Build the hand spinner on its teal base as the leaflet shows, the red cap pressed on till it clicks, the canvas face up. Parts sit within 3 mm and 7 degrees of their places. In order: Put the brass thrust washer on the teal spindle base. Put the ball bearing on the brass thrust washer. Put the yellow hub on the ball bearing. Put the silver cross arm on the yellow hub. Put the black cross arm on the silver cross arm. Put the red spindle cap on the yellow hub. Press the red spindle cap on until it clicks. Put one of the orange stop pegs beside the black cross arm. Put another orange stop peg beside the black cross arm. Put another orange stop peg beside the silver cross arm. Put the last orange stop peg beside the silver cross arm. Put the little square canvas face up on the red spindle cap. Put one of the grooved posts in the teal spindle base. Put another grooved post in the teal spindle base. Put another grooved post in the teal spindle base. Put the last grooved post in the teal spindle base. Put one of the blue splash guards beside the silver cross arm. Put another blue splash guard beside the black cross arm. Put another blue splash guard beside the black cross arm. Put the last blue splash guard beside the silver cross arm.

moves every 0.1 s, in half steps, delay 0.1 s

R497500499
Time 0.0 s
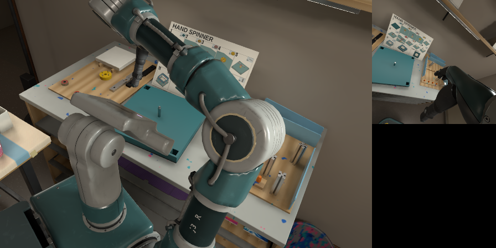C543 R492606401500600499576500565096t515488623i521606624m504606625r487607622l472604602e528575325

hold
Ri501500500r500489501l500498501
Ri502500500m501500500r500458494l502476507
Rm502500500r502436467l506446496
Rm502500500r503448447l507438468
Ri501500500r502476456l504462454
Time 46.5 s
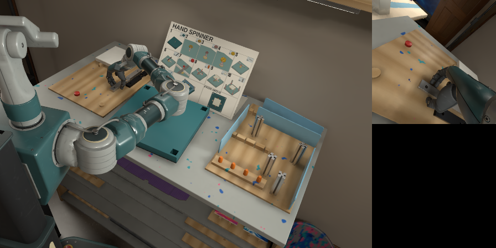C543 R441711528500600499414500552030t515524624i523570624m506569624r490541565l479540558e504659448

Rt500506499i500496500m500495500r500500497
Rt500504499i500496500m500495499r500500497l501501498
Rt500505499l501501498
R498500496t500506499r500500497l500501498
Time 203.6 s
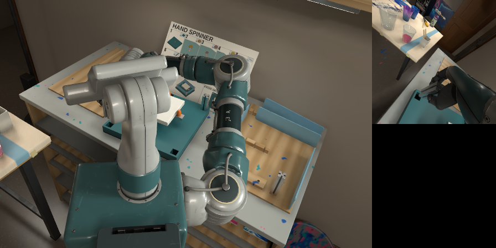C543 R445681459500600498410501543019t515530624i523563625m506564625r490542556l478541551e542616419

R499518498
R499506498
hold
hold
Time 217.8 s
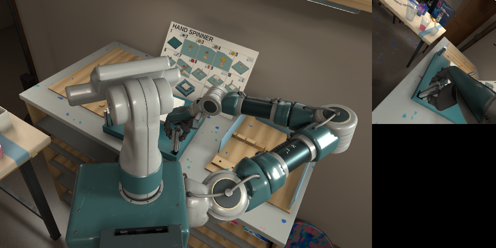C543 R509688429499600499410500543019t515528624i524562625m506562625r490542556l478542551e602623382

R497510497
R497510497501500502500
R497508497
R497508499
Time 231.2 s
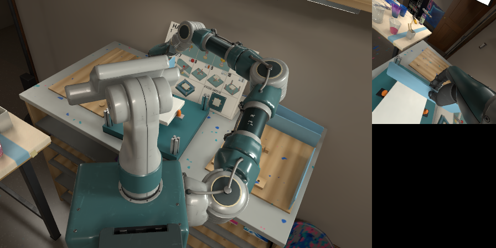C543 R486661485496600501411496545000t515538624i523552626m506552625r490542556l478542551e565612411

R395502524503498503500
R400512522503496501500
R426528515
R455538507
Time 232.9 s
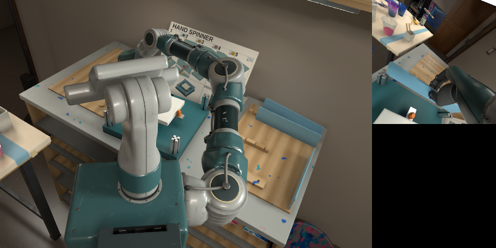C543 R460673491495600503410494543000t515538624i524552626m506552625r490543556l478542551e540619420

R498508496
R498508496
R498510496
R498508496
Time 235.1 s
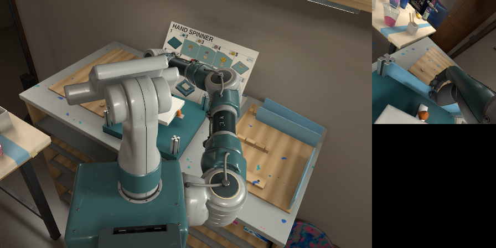C543 R460692491496600503410495543000t515538624i524552625m506552625r490543556l478542551e539628421

hold
R499500498t501510496i499495498m500495497
Rt500504499i499498499m500498499
R498498496t500499500i500501500m500501500
R498498496t500499500i500501500
Rt500498500i500502500m500502500
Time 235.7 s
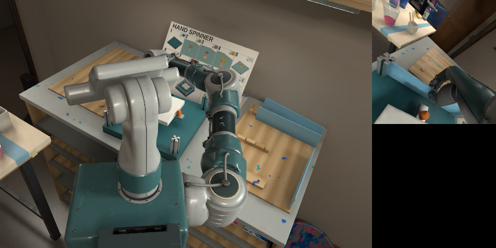C543 R460692491496600503410495543002t515536624i524553626m506553625r490543556l478542551e539629422

Rt500498500i500502500m500502500
Rt500494500i500507500m500507500r500499501l500499501
Rt500495500i500508500m500507500r500500503l500500503
Rt500497500m500506500r500498506l500499504
Ri499503500r500499504l501497504
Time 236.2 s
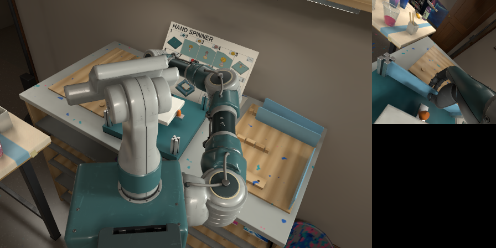C543 R460692491496600503410495543013t515531624i524559625m506559625r490542557l478541552e539629422

Rr500497504l501498505
Rr500498503
R498496496r500499503
R498484496l500500502
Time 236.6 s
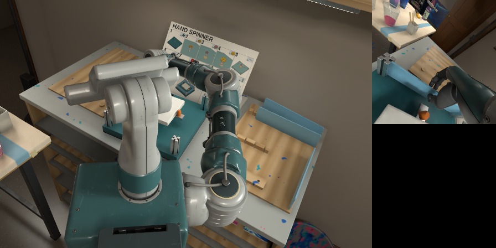C543 R460692491496600503410495543016t515531624i524562625m506562625r490540563l479539558e539629422

R501470497r500500502
R507460497500502500500r500501502
R518456496500506500500
R546458495500516500500e539462489
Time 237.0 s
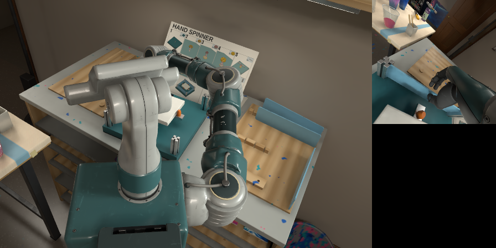C543 R461687491496600503410495543016t515531624i523562625m506562625r490540566l479539560e541626421

R578464494500524500500e562452482
R600472493500530500500e574452474
R606480493499532498500e573458468
R606486493497534499500e568462466
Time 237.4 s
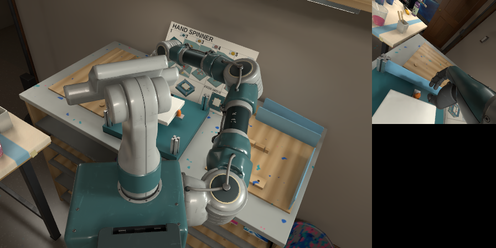C543 R476680490496600504418495557016t515531624i523562625m506562625r490541566l479539560e553616417

R606488493497534499500e567472464
R608492492499534498500e570490465
R609494494499534498500e572506464
R609494494497534499500e571516462
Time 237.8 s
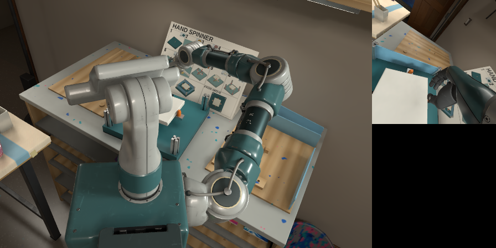C543 R499678489498600504435496576016t515531624i523562625m506562625r490541566l479539560e568610409

R609494494497534499500e565516463
R608496492499534498500e561518460
R608498492499534498500e557520460
R608500492499534498500e550516460
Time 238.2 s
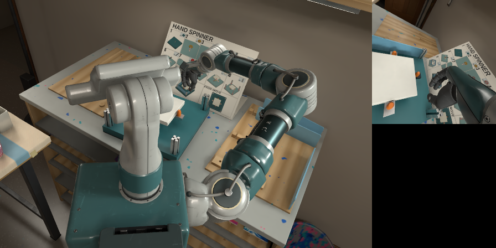C543 R522677488499600503455497589016t515531624i523562625m506562625r490541566l479539560e583612400

R609500494497532499500e547520462
R609500494497532499500e543526464
R611502493499534498500e539522463
R609502494499534498500e531514467
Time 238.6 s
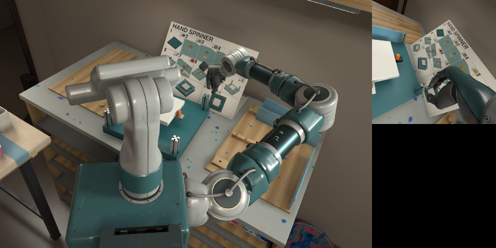C543 R546677488500600502478498598016t515531624i523562625m506562625r490541566l479539560e593617392

R608504492498534501500e528512468
R609504494498534501500e523512472
R609506494499534498500e522522475
R609506494499534498500e519524479
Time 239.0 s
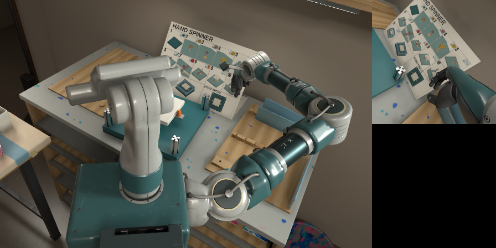C543 R566678487500600501500499600016t515531624i523562625m506562625r490541566l479539560e599619384

R608508492499534498500
R608508492500534500500
R609508494500534500500
R609510494498534501500
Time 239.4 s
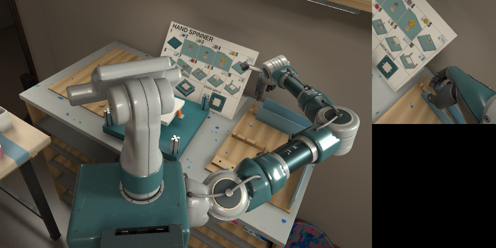C543 R589680486500600501525499597016t515531624i523562625m506562625r490541566l479539560e603623380

R608514492497534499500e497502503
R606518493499534498500
R602518494500534500500
R593528492500530500500
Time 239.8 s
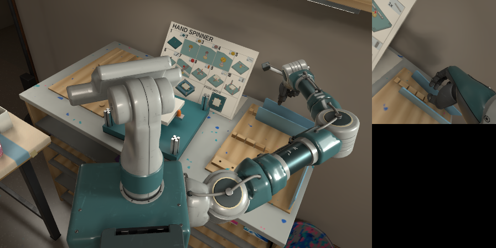C543 R616683485500600499550501586016t515531624i523562625m506562625r490541566l479539560e603625380

R578532494500524500500
R546532495501514497500
R518526496501506497500
R502514495
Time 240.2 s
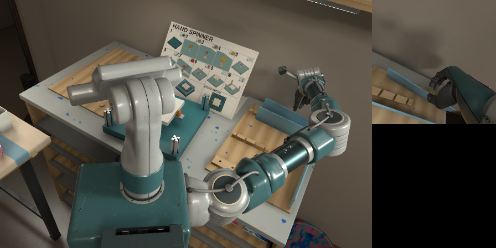C543 R632690484499600499565501576016t515531624i523562625m506562625r490541566l479539560e601628384

hold
hold
R497498497
hold
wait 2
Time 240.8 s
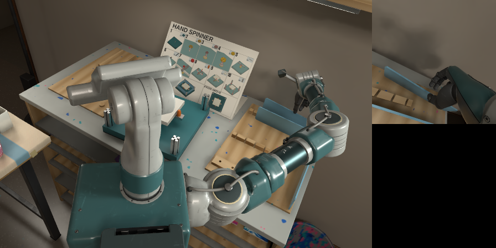C543 R633692484500600499565501576016t515531624i523562625m506562625r490541566l479539560e601629384

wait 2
R491504500
R486510502
R487522501
R493528499
R497526497
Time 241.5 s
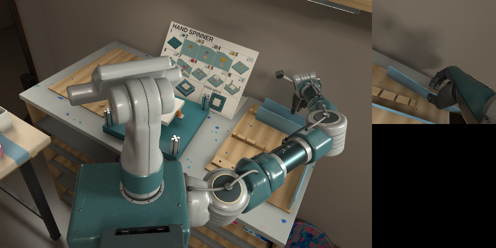C543 R631695485500600499565501576016t515531624i523562625m506562625r490541566l479539560e601630385

R497518497
hold
hold
hold
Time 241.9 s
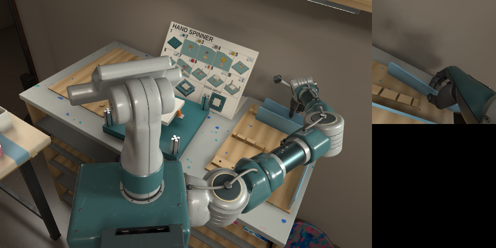C543 R631699485500600499565501576016t515531624i523562625m506562625r490541566l479539560e600631386

hold
Rt500502500i500497500m500497500
Rt500504500i500495500m500495500
Ri500495500
Rt500504500i500494500m500495500
Rt500504500i500494500m500495500
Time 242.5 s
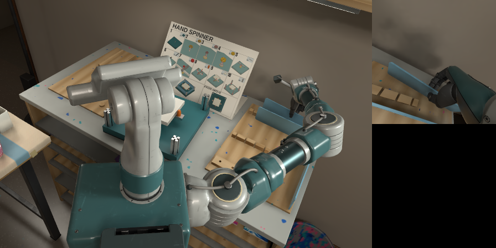C543 R631699485500600499565501576009t515534624i524558626m506558625r490541566l479539560e600631386

Ri500494500m500495500
Rt500504500m500495500
Rt500502499i500498499m500499499
Rt501509497i499496498m500497498r500500498l500500498
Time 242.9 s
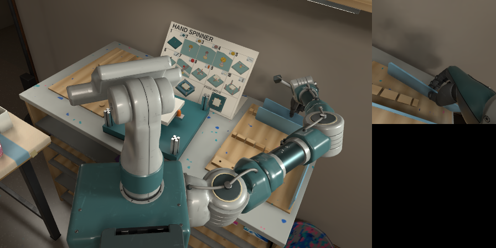C543 R631699485500600499565501576002t515536625i524553626m506553626r490541566l479539560e600631386

Rt501514495i498494497m500495497r500500497l501500497
R497496497t501515495i498493497m499494497
R497484497i498492497m499493497r500500497l501501497
R497466497r500500497e497486503
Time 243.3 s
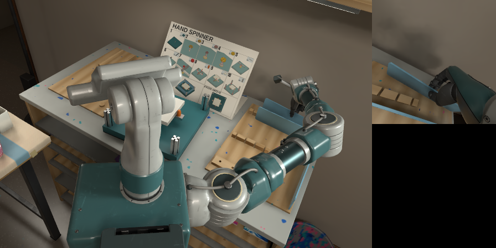C543 R631699485500600499565501576000t515538624i524552625m506553625r490540564l479539557e600631386

R498438495t502514495l500500498
R496412495r500500497l500500498
R496398495
R497396497r500500497l500501498
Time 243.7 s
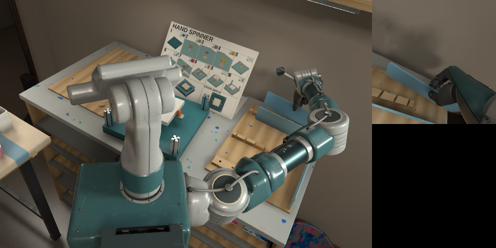C543 R631690485500600499565500576000t515538624i524552625m506553625r490540561l479540555e601627384

R498412496
R493434494r499501498l500501498e493476503
R475454489
R453462481500498500500
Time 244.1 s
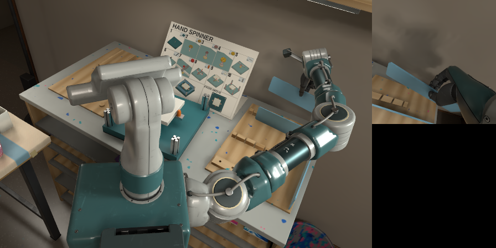C543 R631671485500600499565501576000t515538624i524552625m506553625r491540558l479541553e601621383

R426466480500496500500r500501499l500501499
R403468483500496500500
R389472492500494500500e498486496
R386478500500494500500r500501499e490478507
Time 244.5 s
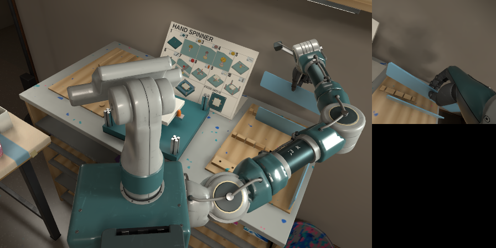C543 R617663482500600500564500577000t515538624i524552625m506553625r490542557l478542551e603619379

R384482505500494500500
R384486505500494500500
R385490507502494499500
R386492509502492499500e471480533
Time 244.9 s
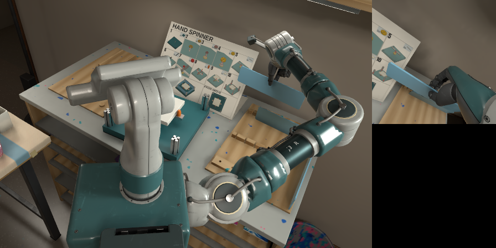C543 R596659483501600500561499579000t515538624i524552625m506553625r490542556l478542551e600615381

R385492511500492500500e463478540
R384492514500494500500e458478543
R385498516500494500500e454480544
R387498517502492499500e450482546
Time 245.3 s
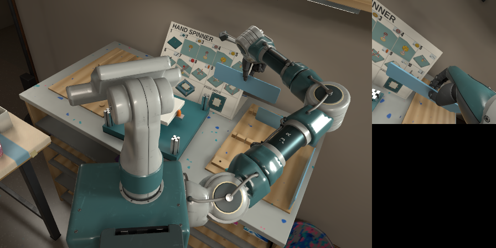C543 R569658486501600501556498583000t515538624i524552625m506553625r490542556l478542551e593610389

R387500517503492501500e448486545
R386502519503492501500e440488548
R387504521502494499500e432492549
R388506523502494499500e428496549
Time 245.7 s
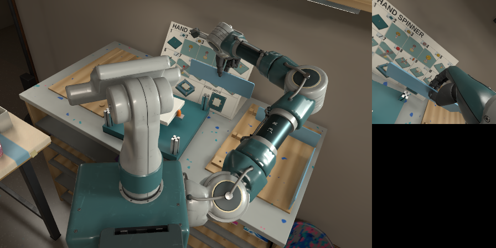C543 R546659490501600502552497586000t515538624i524552625m506553625r490542556l478542551e582606399

R389510525502492499500e425502548
R392512528502492499500e419506549
R394518533502492499500e415514546
R401524539503492501500e414520542
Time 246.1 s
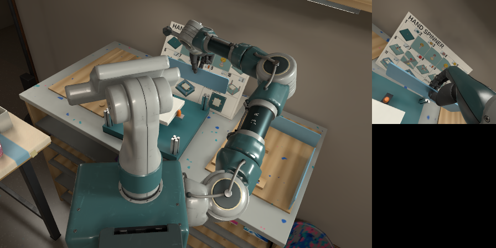C543 R523661496502600503547496588000t515538624i524552625m506553625r490542556l478542551e565606409

R426534541503494501500
R456538539502496499500
R484532529
R500522515
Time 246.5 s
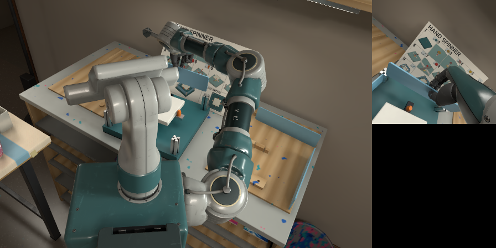C543 R507668505502600504543496590000t515538624i524552625m506553625r490542556l478542551e550611416

R503510503
hold
hold
hold
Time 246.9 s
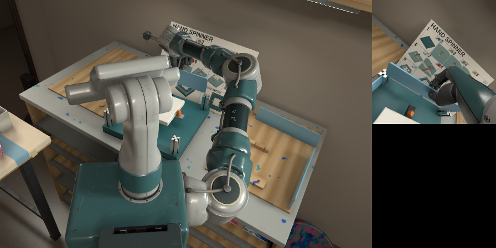C543 R507671507502600504543495590000t515538624i524552625m506553625r490542556l478542551e549613417

hold
R497500499
R498502501502502499500
R498506501501502497500
R499506503499504498500
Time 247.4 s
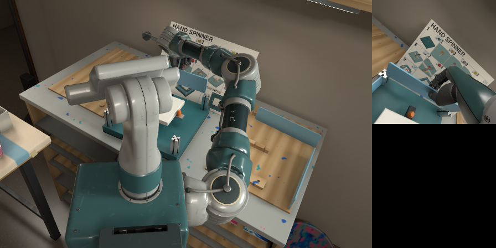C543 R507672507502600505544495590000t515538624i524552625m506553625r490542556l478542551e548614417

R498506501
R497506499
R499508498
R499508498
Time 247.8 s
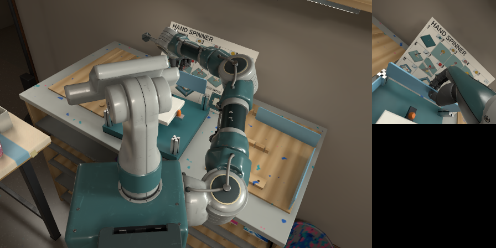C543 R507674508503600504545495589000t515538624i524552625m506553625r490542556l478542551e547615418

R499508498
R498508496
R498508496
R498506496
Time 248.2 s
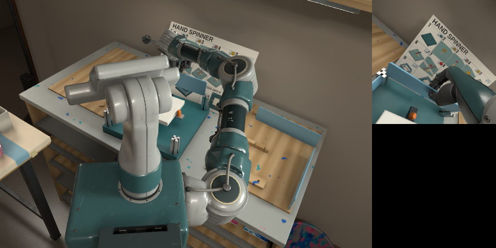C543 R507676508503600504545495589000t515538624i524552625m506553625r490542556l478542551e547616418

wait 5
R499498498
hold
hold
hold
R498508496
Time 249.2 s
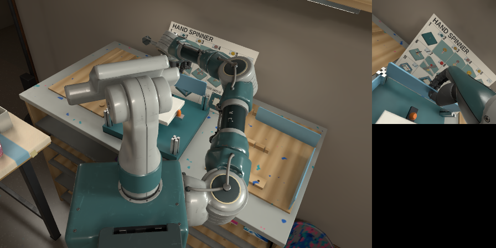C543 R507677508503600504545495589000t515538624i524552625m506553625r490542556l478542551e547617418

R498518496501500497500
R498530496
R497538497e488516507
R498544496
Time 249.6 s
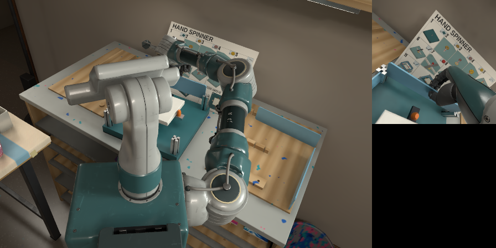C543 R507680508504600504545494589000t515538624i524552625m506553625r490542556l478542551e547618419

R498540496
R498534496
R498526496
R498518496
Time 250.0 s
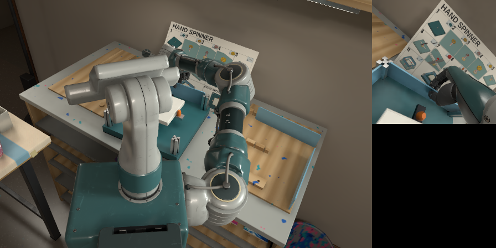C543 R507690508504600504545494589000t515538624i524552625m506553625r490542556l478542551e546622420

R498514496
hold
hold
hold
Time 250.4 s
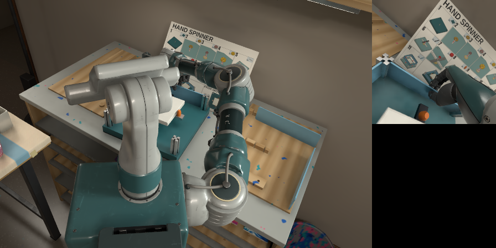C543 R507692508504600505545494589000t515538624i524552625m506553625r490542556l478542551e546623420

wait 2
Rt502507498i499496499m500496498
Rt499500500i500499500m500499500
Rt500499500i500501500m500501500
Rt500499500i500502500m500502500
Rt500498500i500503500m500503500
Rt500498500i500503500m500503500
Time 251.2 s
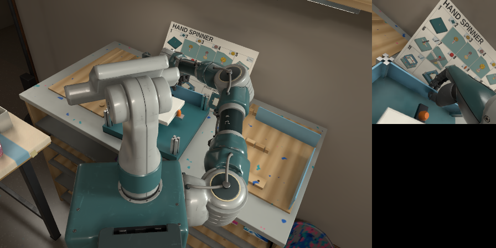C543 R507693508504600504545494589003t515536624i524553626m506554626r490542556l478542551e546624420

Rt500494500i500508500m500508500r500500503l501498502
Rt500496500r500499504l500499503
Rt500498500r500497504l501498506
Rr500499505l500499504
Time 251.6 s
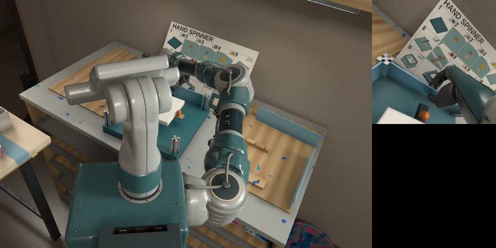C543 R507693508504600504545494589014t515532624i524560626m506561625r490542558l478541553e546624420

hold
R499496498r500500504l500500502
R499490498r500500502
R498478496r500500502l500500502
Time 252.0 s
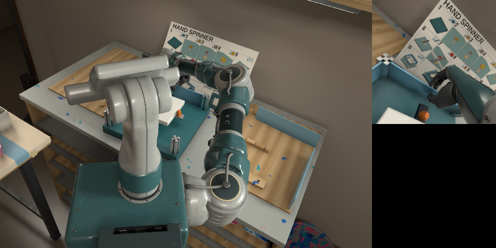C543 R507693508504600504545494589016t515532624i524562626m506563626r490541563l478540557e546624420

R500466496r500500502
R508454494
R529450487498502501500l501499501e526472489
R560456478498504501500e550468480
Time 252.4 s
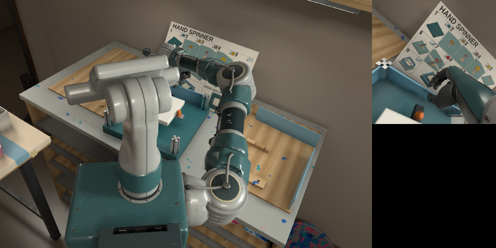C543 R508686508504600504545494589016t515532624i524562626m506563626r490540566l478540559e547621419

R584466472
R597474468498504501500
R600482465
R600488465498504501500e580492458
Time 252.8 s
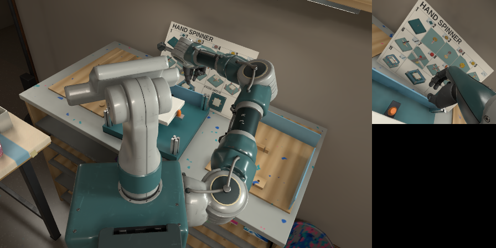C543 R524679503503600503547495588016t515532624i524562626m506563626r490540566l479539560e562615413

R600490465e575494456
R600494465498504501500e571498453
R600496465498504501500
R603498466498504501500
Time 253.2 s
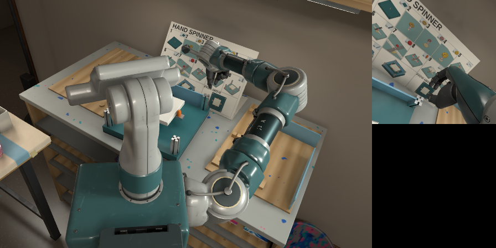C543 R546677496503600503549496587016t515532624i524562626m506563626r490540566l479539560e578613404

R603500466498504501500
R602500464498504501500
R600502465e551512447
R600504465498504501500
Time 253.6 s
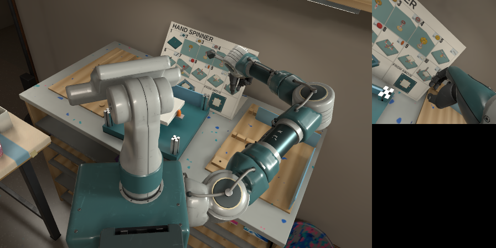C543 R568677489502600501552498586016t515532624i524562626m506563626r490540566l479539560e592617393

R600506465
R602508464498504501500e544542450
R603510466e538540453
R602514464498504501500e530526454
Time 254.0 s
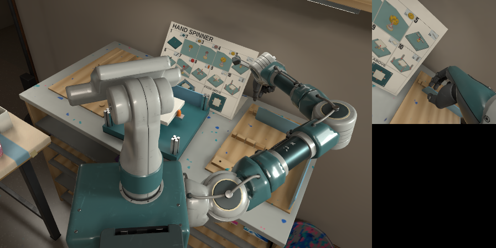C543 R587678483501600500553499585016t515532624i524562626m506563626r490540566l479539560e602622381

R598516466500504500500
R598520466500504500500
R593528468500504500500
R581538471498504501500
